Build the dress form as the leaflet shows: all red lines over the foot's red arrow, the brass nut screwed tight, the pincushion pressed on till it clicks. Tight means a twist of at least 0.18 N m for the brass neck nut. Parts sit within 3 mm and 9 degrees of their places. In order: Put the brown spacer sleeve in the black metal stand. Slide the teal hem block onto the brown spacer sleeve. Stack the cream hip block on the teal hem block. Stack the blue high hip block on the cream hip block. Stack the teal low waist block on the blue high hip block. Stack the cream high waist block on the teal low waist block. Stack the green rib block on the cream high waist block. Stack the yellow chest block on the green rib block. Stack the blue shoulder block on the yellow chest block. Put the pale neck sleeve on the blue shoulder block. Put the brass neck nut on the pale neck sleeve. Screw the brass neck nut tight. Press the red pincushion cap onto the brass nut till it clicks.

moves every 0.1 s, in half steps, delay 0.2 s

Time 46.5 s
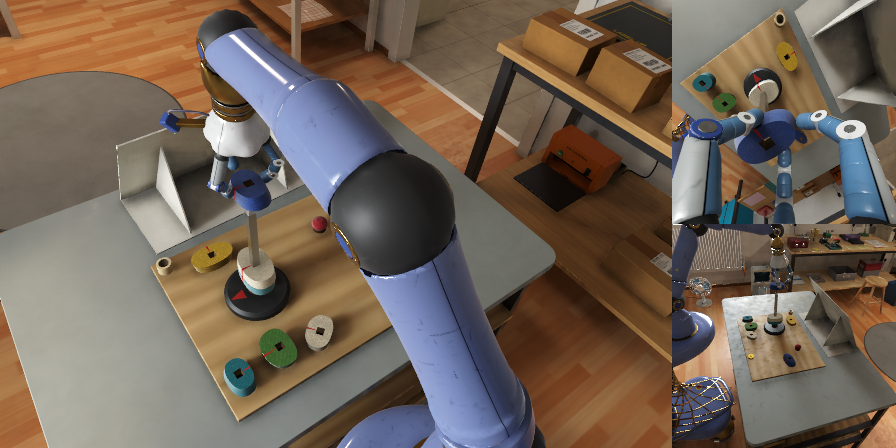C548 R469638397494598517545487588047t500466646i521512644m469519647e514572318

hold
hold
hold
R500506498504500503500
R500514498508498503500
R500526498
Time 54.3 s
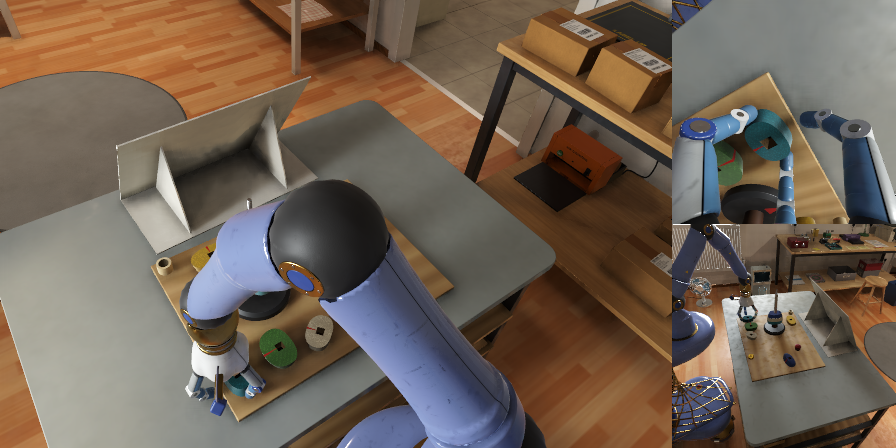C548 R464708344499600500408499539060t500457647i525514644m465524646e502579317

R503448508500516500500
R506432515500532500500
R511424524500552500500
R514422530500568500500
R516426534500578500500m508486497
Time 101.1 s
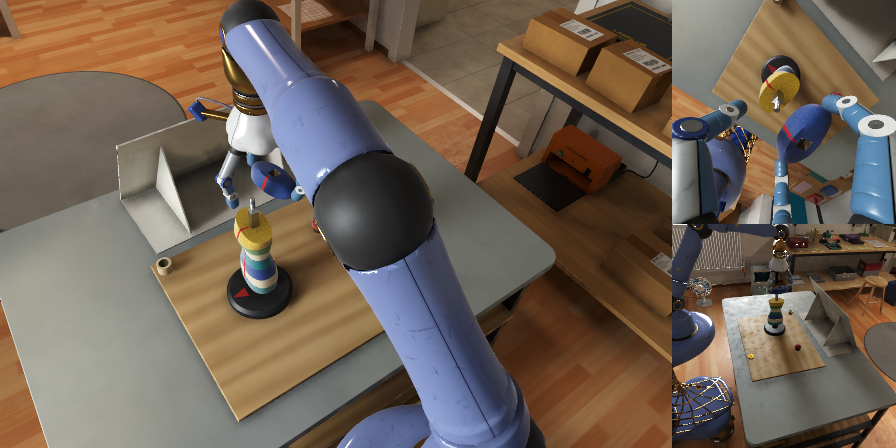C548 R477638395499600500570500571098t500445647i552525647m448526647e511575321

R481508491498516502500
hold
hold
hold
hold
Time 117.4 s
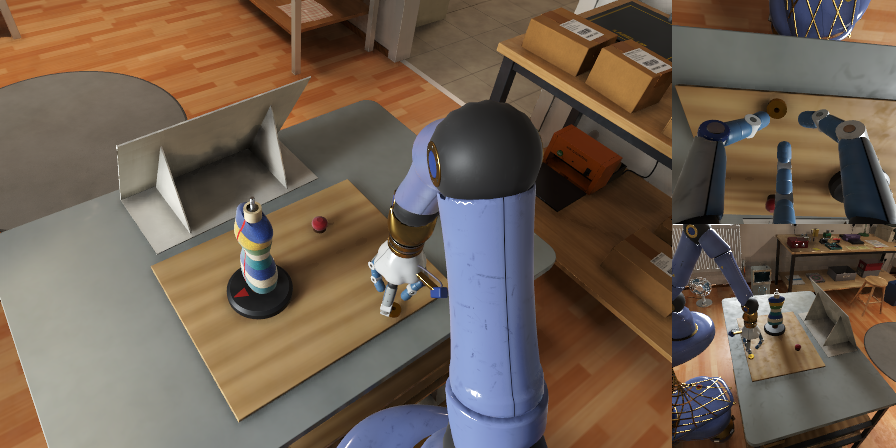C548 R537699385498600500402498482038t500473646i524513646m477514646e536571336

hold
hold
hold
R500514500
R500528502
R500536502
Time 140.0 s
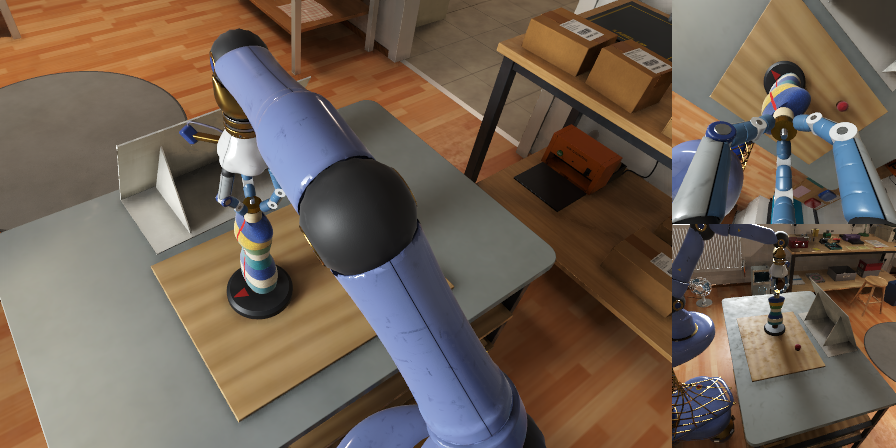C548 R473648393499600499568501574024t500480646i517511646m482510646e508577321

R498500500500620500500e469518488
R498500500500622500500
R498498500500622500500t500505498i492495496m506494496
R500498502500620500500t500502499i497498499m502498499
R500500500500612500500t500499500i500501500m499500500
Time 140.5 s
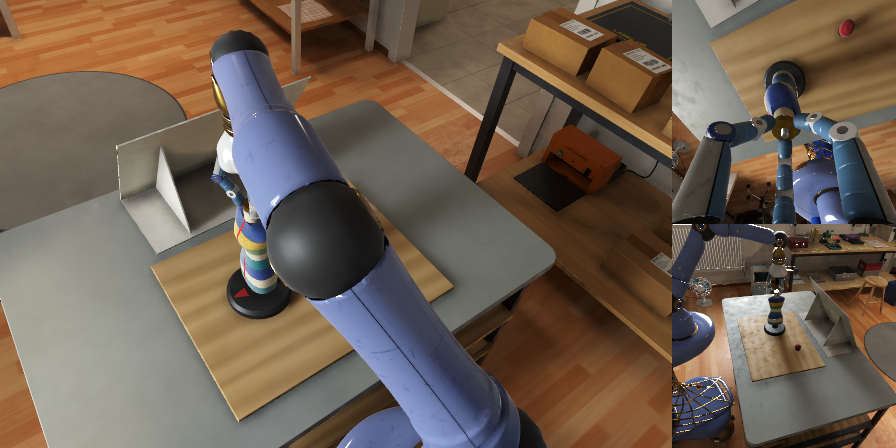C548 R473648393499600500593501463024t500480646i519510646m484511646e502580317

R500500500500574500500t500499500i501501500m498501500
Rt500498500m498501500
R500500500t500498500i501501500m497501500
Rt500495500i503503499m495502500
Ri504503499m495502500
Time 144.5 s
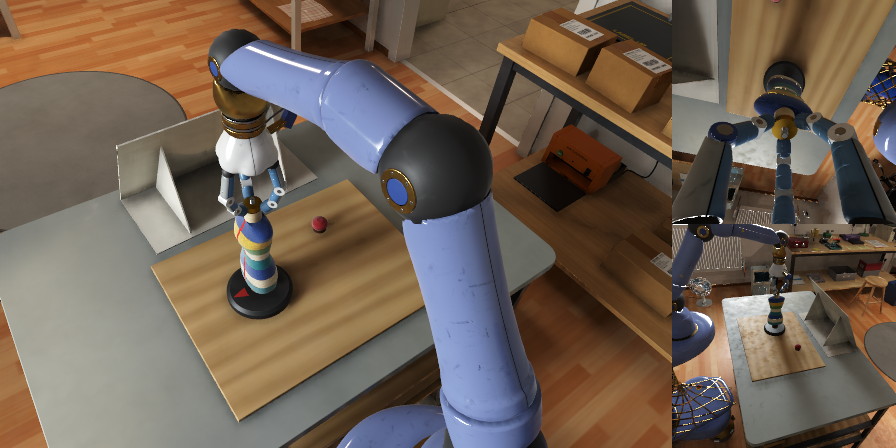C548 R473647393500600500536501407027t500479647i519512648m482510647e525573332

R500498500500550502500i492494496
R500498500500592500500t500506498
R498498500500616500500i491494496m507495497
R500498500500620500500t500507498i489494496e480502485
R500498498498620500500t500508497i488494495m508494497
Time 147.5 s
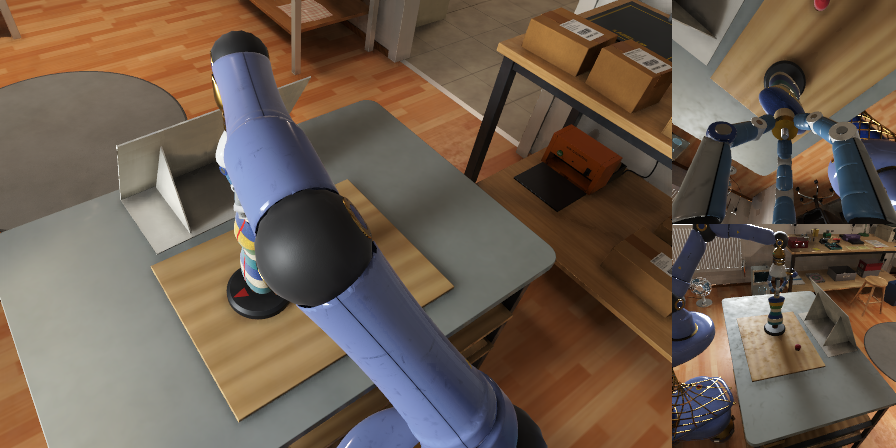C548 R473648393498600500577501436025t500480646i519510647m483511646e499582317

Rt500497500i501502500m497501500
Rt500495500i504503500m495502500
Rt500495500i504503499
Rm497502500
R500498500500492500500i501501500
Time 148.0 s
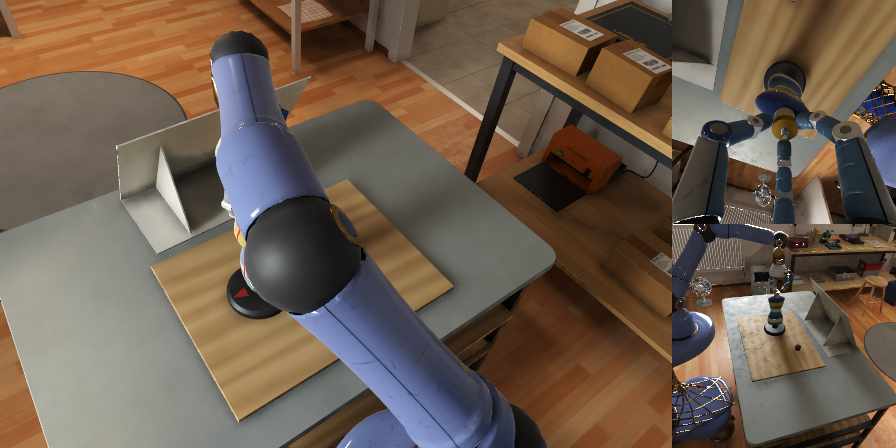C548 R473648393498600500553501415034t500475646i522513647m479513646e497583316

R500498500500452500500m499501500e506496503
R500500500500408500500
R500500500500384500500
R502498500500380500500t500499501
R500498500500380500500
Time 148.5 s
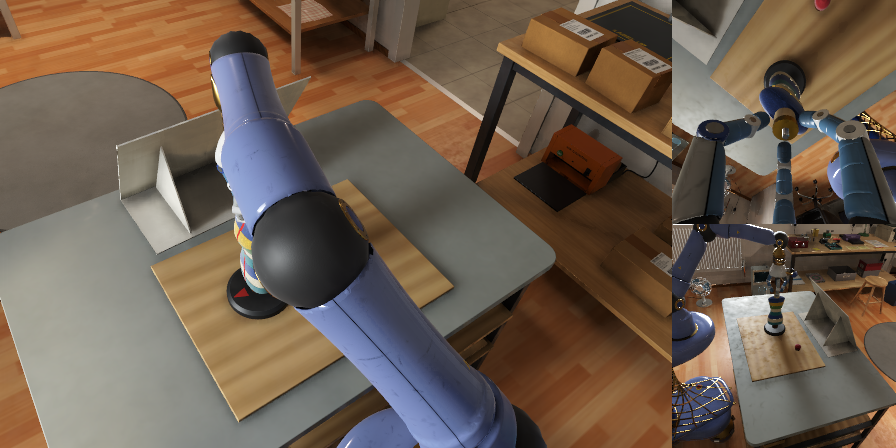C548 R473648393498600499584501445039t500473646i524514647m476514646e499582316

R500500500502380500500
R500500502502378500500
R502498500500380500500
R500498500500380500500e519492511
R500498500500380500500
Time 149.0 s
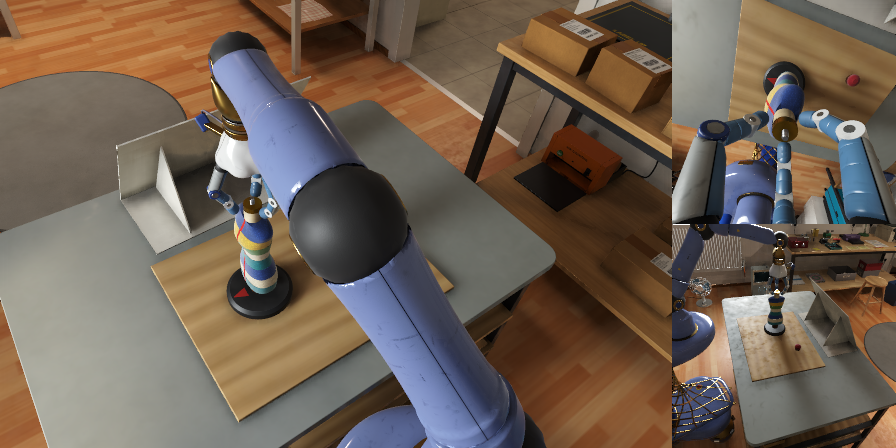C548 R473648393499600500587501549040t500472647i524514647m476514646e506578320

R500500500500378500500
R500500500500378500500
R500500500500380500500
R500500500498380500500
R500498500498380500500
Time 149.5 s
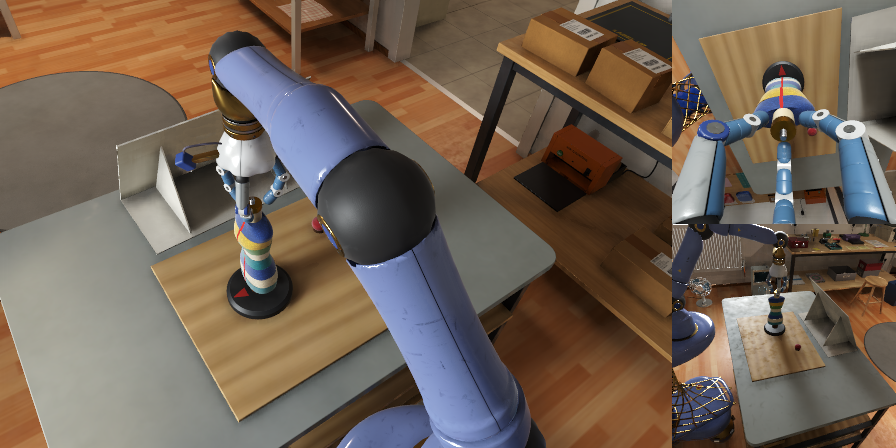C548 R473648393499600501498499600040t500472647i524514647m476514646e512575322

R500500500500380500500
R500500498500378500500
R500500500500378500500e511496508
R500498500500380500500
R500500500500380500500
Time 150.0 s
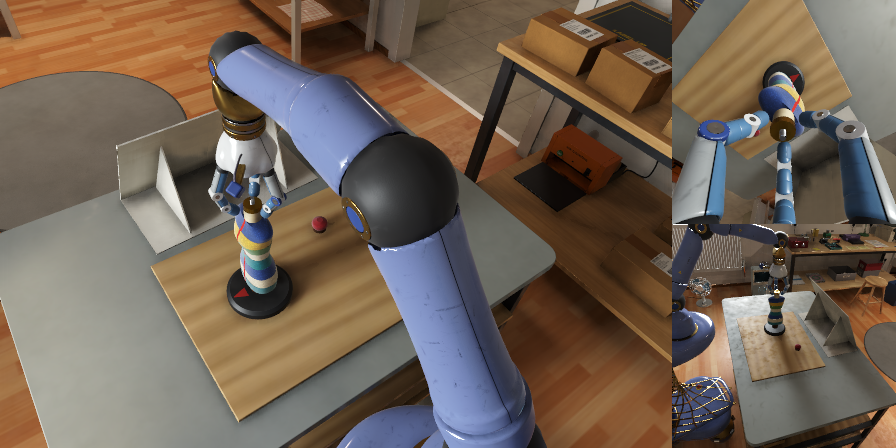C548 R473648393499600500416499554040t500472647i524514647m476514646e517574326

R500500500500380500500
R500500500500378500500
R500498500500380500500
R500500500500380500500t500504500i497498500m502499500
R500500500500380500500t500509500i492495500m507496500
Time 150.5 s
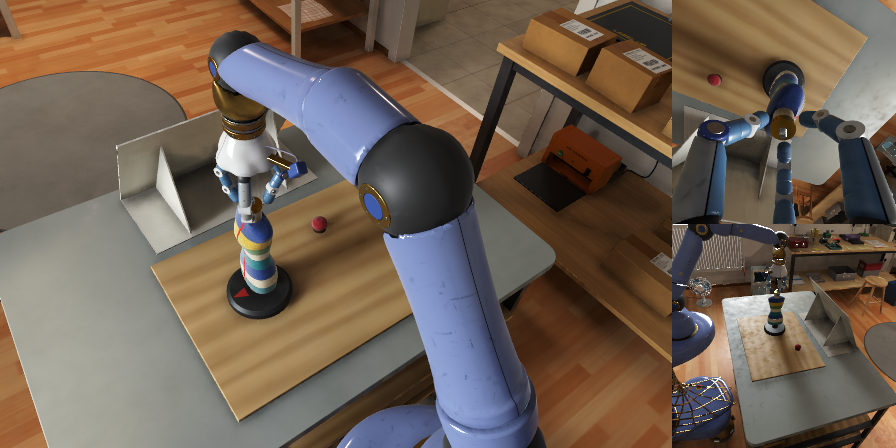C548 R473648393499600500419499442040t500472647i524514647m476514646e520573328

R500500500500388500500t500513500i489494500m510494500
R500498500500426500500t500506500i490494500m510494500
Rt500503498i498498498m501499499
Rt500506496i493494495m505497496
Rt500511494i488492491m509495493
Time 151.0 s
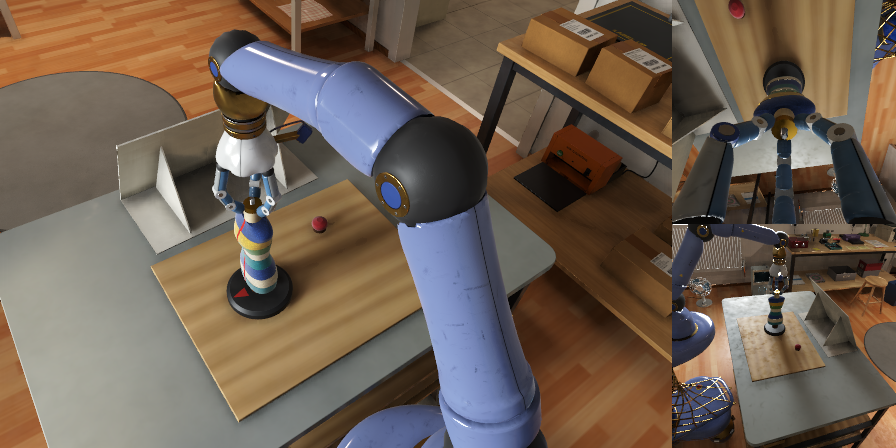C548 R473647393499600500492500400026t500479648i518511649m483510648e523573331

R500500500500506502500t500512495i486491492m511494494e495500493
R500498500500542500500
R498498500500582500500t500509496i489492494m508495496
R498498500500602500500i490494495m506495497
R500498498500606500500i488493494m507494496
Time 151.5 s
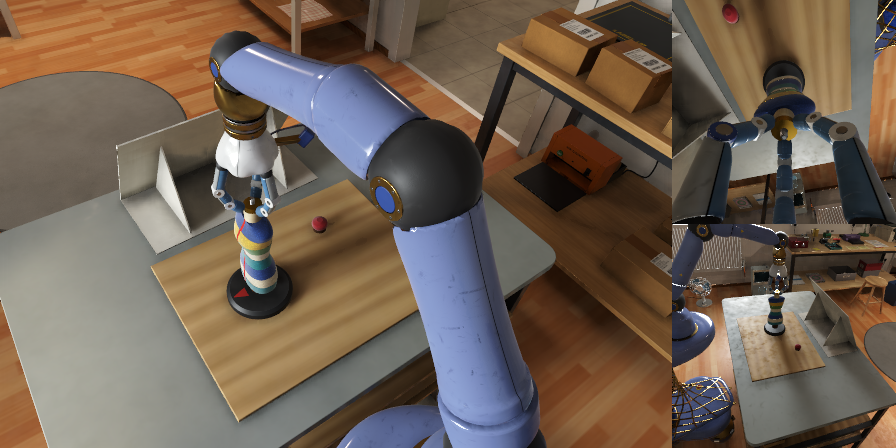C548 R473648393499600500473500404024t500480646i518510646m484511645e522573330

R500498498500606500500t500511496i486493494m508493496
R500498498500606500500t500512495i486493493m509493495
R500498500500606500500
R498498500500606500500
R498498500500608500500i487492493
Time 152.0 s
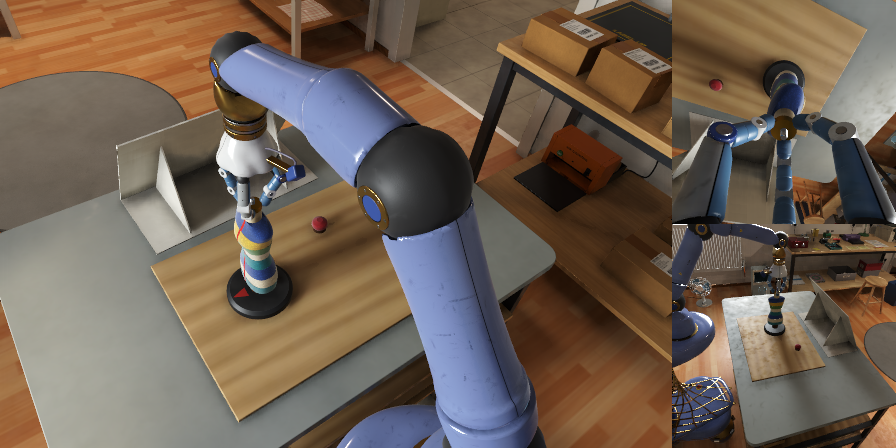C548 R473648393499600500406499466024t500480647i517510646m483510645e520573328

R498498498500606500500
R498498498500606500500
R498498498500606502500
R498498500500606502500
R500498500500600500500e481504489
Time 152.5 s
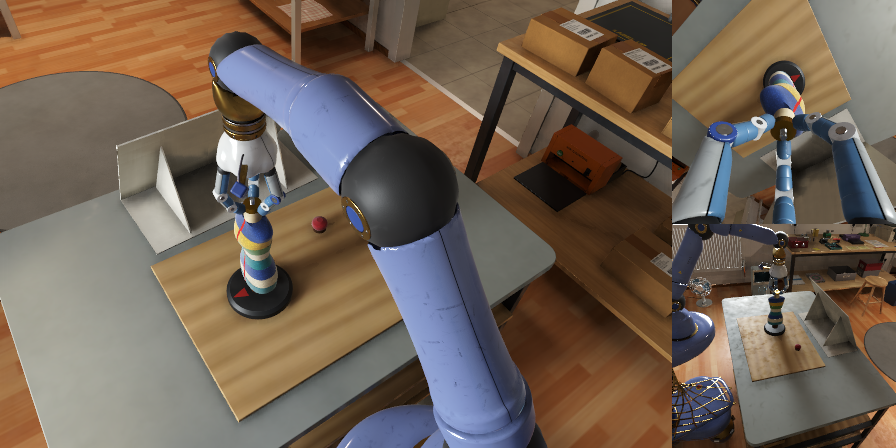C548 R473648393499600500413499549024t500480647i517510646m483510645e517574326

R498498500500564500500
R498498500500524500500
Ri489493495
R500498500500500500500
Rt500509496i491495496m508494496
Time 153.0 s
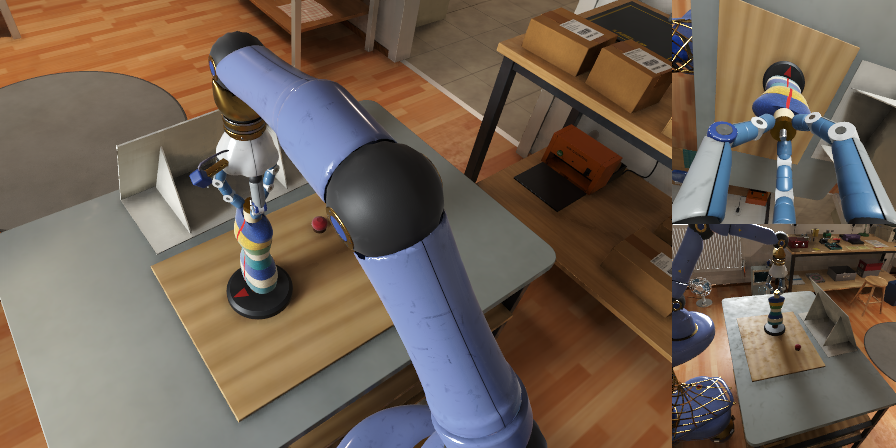C548 R473648393499600500462500592024t500480647i517509646m483511646e513575324

R498500500500492500500t500503499i497498499m503498499
R498502500500484500500t500499500i500500499m499500500
R498502500500482500500t500499500i501501500m499501500
R500504498500480500500t500503499i497499499m502499500
R500504500500480500500t500509496i490494496m510495496
R500502500500482500500t500510496i489493495m512494495
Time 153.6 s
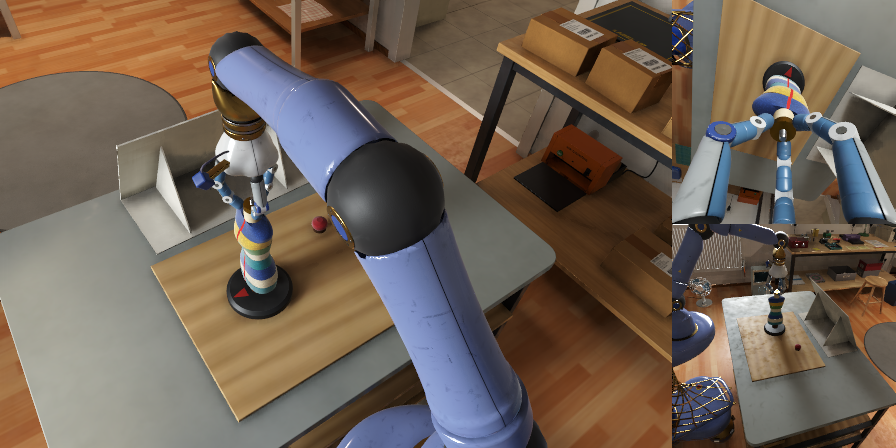C548 R473648393499600500455500589027t500478647i518510646m481511646e514575324

R500502500500488500500t500510496i488492494m514493494
Rt500512495i487492493m516492493
Rt500513495i485491492m517492492
Rt500514494i483489491m519491491
Rt500515493i483489490m520490490
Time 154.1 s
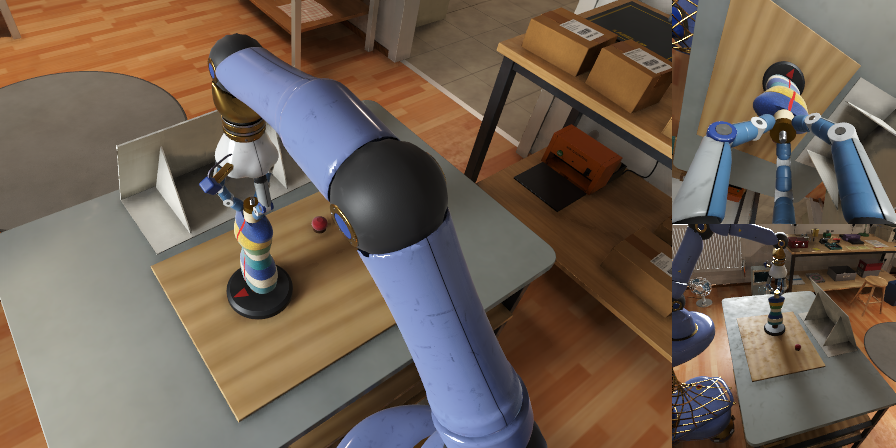C548 R473649393499600500444499583024t500480646i516510646m481510646e514574324

hold
R500500500500504500500
R500500500500524500500
R500502500500544500500
R500500500500556500500
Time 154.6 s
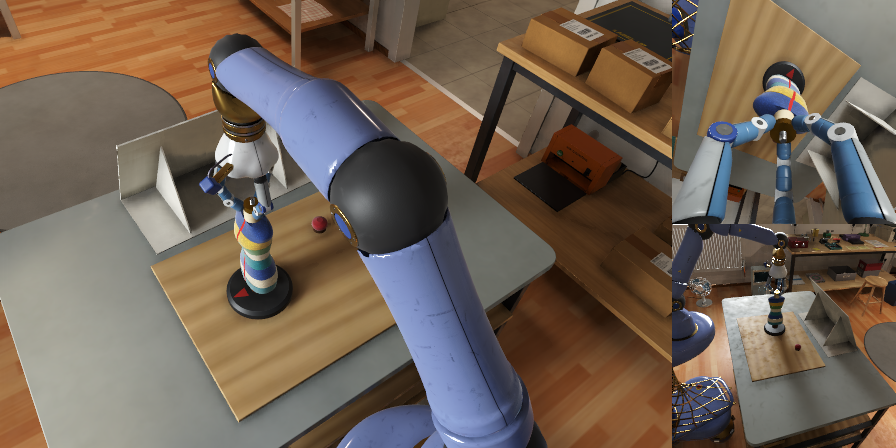C548 R473649393499600500445499583023t500480646i516510646m482511646e514574324

R500500500500558500500t500513494i483493491m516489491
R500500500500558500500t500514494i480493490m516487490
R500500500500558502500t500510496i485497494m510489494
R500500500500558500500i484497494
R500500500500558500500i483497493m511488493
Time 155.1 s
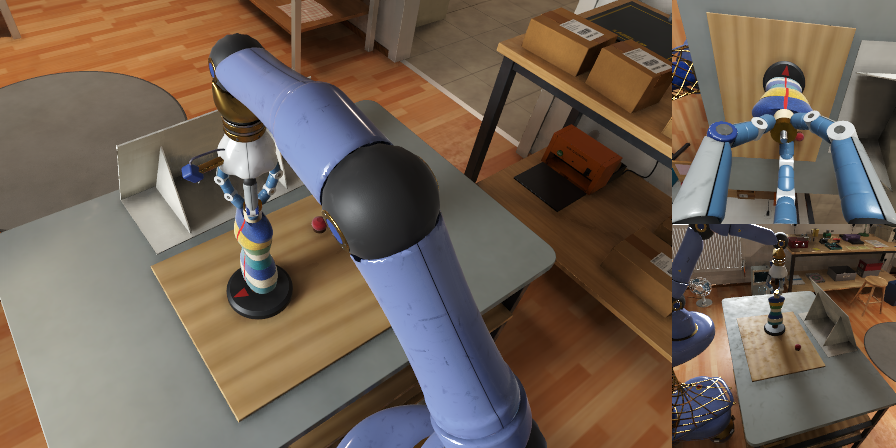C548 R473649393499600500488500599023t500480646i518507646m484513646e512575323

R498500500500558500500i484497493m510488494
R500500500500558500500
R500500498500558500500
R500500498500558500500i484496493m512488493e485508490
R500500500500558500500
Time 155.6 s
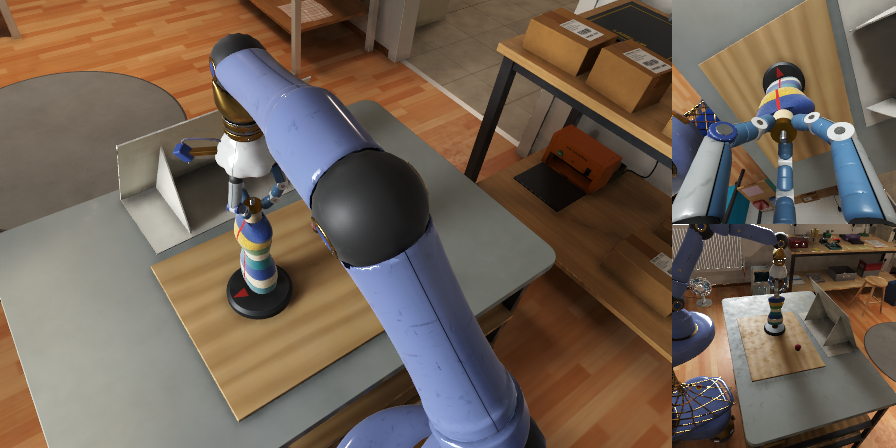C548 R473649393499600500534501594024t500480646i517509646m483512646e510576322

R500500500500558500500t500512495i482494491m514487491
R500500498500558500500t500513494i480493490m516486490
R500500498500554500500t500514493i479493489m517485489
R500500498500536500500
hold
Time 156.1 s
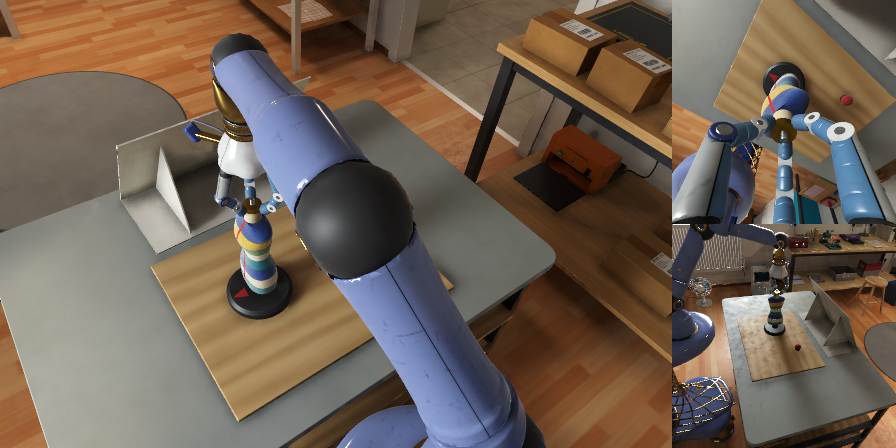C548 R473649393498600500576501565023t500480646i516509646m483512646e507577320

hold
hold
R498500498500490500500t500507497i489497495m508492495
R498500498500482500500t500499500i499500500m501500500
R500500498500476500500i501500500m499500500
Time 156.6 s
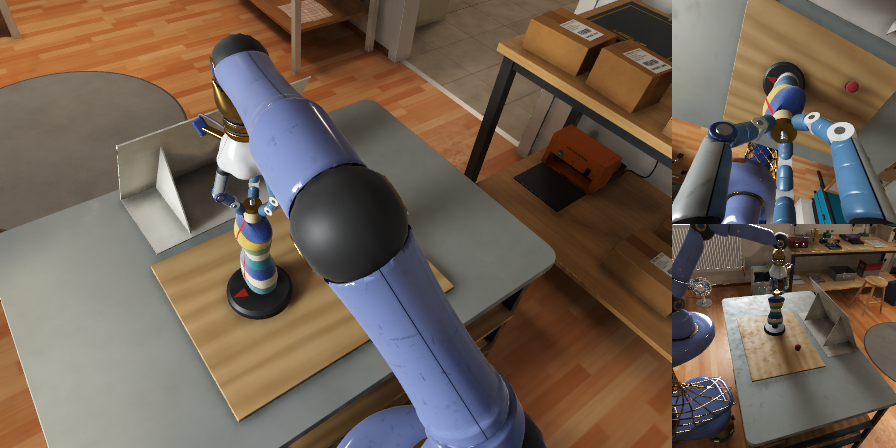C548 R473649393499600500588501547023t500481646i517509646m483512646e506578320

R500500500500476500500t500498500i501500500m499500500
R500500500500474500500t500498500i501500500m498500500
R500500500500476500500t500502499i496498498m502497499
R500500500500476500500t500507498i490495496m508493497
R500500500500478500500t500511496i485492493m514491494
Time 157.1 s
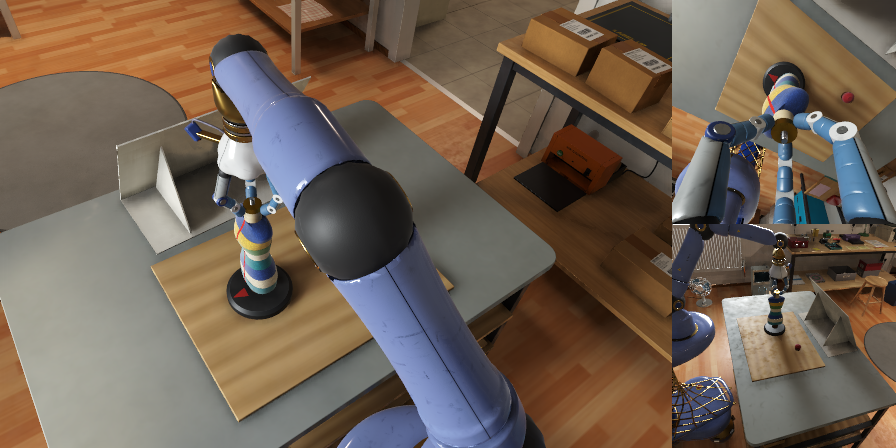C548 R473649393499600500579501561028t500479646i519510647m481513646e507577320

R500500500500484500500t500512495i483490491m516491492
Ri485490492m517492492
Rt500512495i484489491m518492491
Rt500514494i482488490m521491490
Rt500515493i480487488m523490488
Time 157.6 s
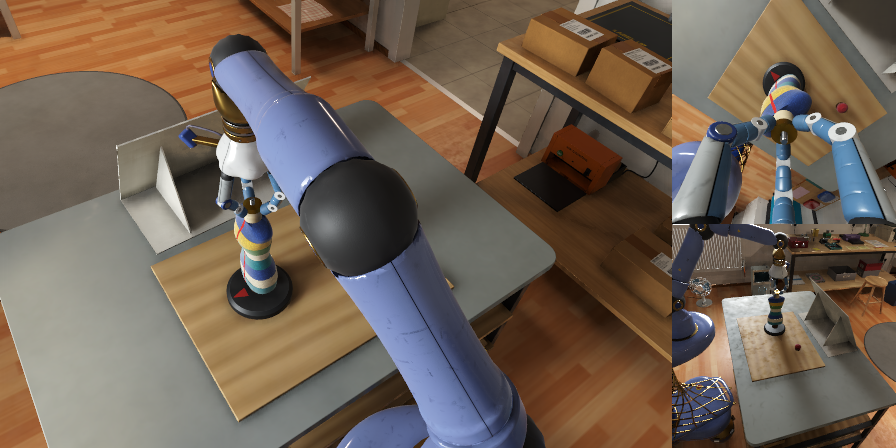C548 R473649393499600500567501574024t500481646i517510646m481510646e508577321

Rt500516492i479487487m524489487
R500498500500502500500
R500498500500514500500
R500498500500528500500
R500498500500536500500
R500498500500538500500
R500498500500538500500t500510495i484493492m516491492
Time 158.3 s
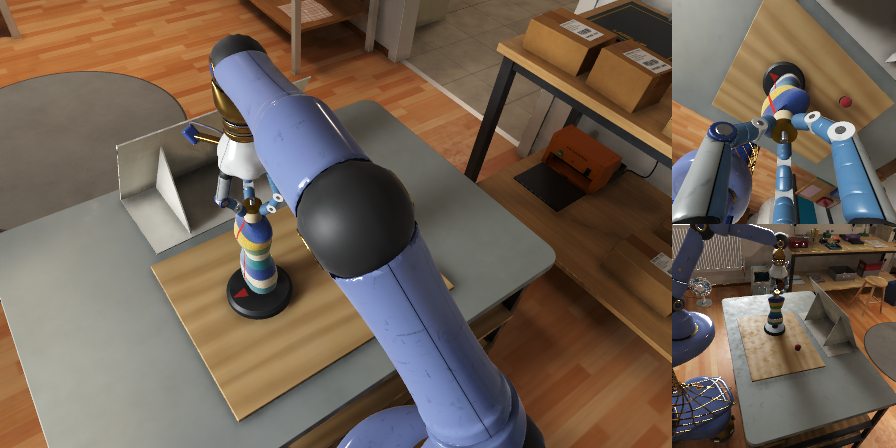C548 R473649393499600500577501564023t500481646i518508646m482511646e508577321

R500500500500536500500i483494492m514490492
R500498500500536500500i483495492
R500498500500538500500t500512495i481496492m513487492
R500500500500538500500t500513494i478496490m515484490
R500498500500538500500t500515493i476495488m517482488
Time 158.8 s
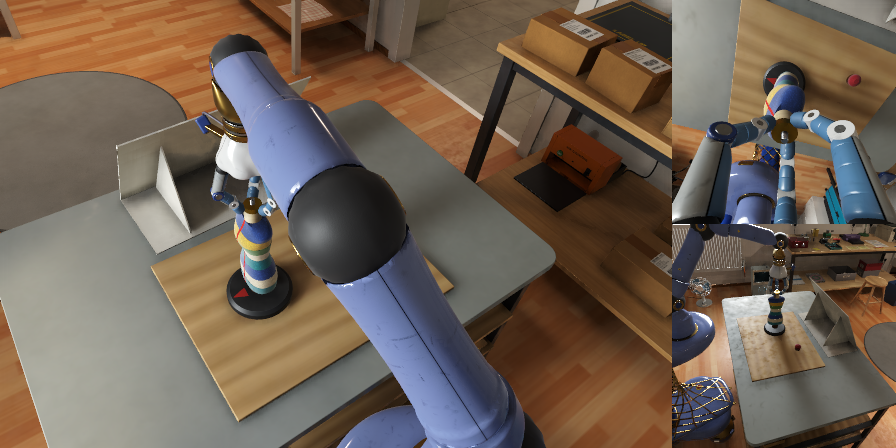C548 R473649393499600500592501539024t500481645i518506646m485515646e506578320

R500498498500538500500t500516492i475494487
R500498500500534500500m517481487
R500498500500522500500i474495487
hold
hold
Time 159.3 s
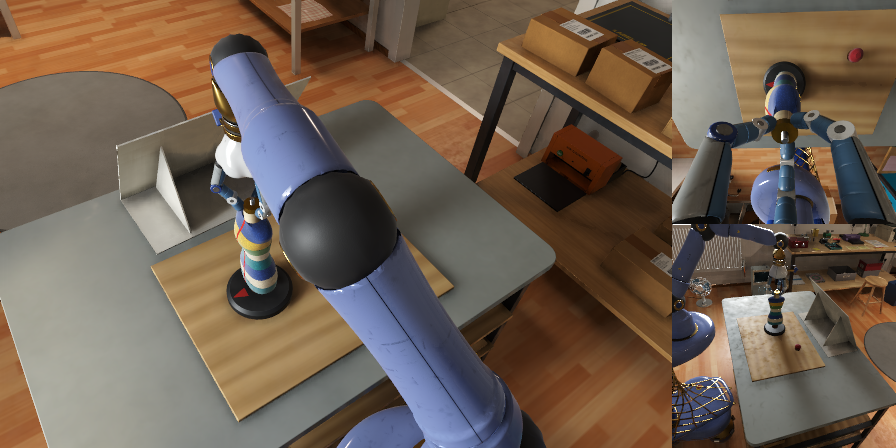C548 R473649393499600500600501507023t500482645i518507646m485514646e504579319

R500498498i474495487m517480487
Re492502497
hold
hold
Ri475495487m517480487
